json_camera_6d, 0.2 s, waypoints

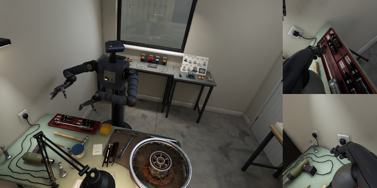R -733 29 1390, 11 93 -35, -97 3 -23, 96, tips 15 -12 123, 21 106 124, 4 106 125, -13 107 122, -28 104 102. L -503 161 1498, -13 93 36, 98 17 -8, 96, tips 15 29 114, 21 -122 114, 4 -123 115, -13 -123 111, -29 -119 90. Base. Camera 1157, 11 -83 -54
{"right": {"position": [-0.733, 0.029, 1.390], "rotation": [0.206, -0.368, -0.907, -0.972, 0.029, -0.233], "gripper": 0.096, "thumb": [0.015, -0.012, 0.123], "index": [0.021, 0.106, 0.124], "middle": [0.004, 0.106, 0.125], "ring": [-0.013, 0.107, 0.122], "little": [-0.028, 0.104, 0.102]}, "left": {"position": [-0.503, 0.161, 1.498], "rotation": [0.131, -0.340, 0.931, 0.983, 0.168, -0.077], "gripper": 0.096, "thumb": [0.015, 0.029, 0.114], "index": [0.021, -0.122, 0.114], "middle": [0.004, -0.123, 0.115], "ring": [-0.013, -0.123, 0.111], "little": [-0.029, -0.119, 0.090]}, "base": [0.000, 0.000, 0.000]}

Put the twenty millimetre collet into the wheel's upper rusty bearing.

{"right": {"position": [-0.732, 0.029, 1.390], "rotation": [0.207, -0.368, -0.906, -0.972, 0.028, -0.234], "gripper": 0.096, "thumb": [0.015, -0.012, 0.123], "index": [0.021, 0.106, 0.124], "middle": [0.004, 0.106, 0.125], "ring": [-0.013, 0.107, 0.122], "little": [-0.028, 0.104, 0.102]}, "left": {"position": [-0.514, 0.175, 1.509], "rotation": [0.135, -0.341, 0.930, 0.982, 0.173, -0.080], "gripper": 0.096, "thumb": [0.015, 0.029, 0.114], "index": [0.021, -0.122, 0.114], "middle": [0.004, -0.122, 0.114], "ring": [-0.013, -0.124, 0.111], "little": [-0.029, -0.120, 0.091]}, "base": [0.000, 0.000, 0.001]}
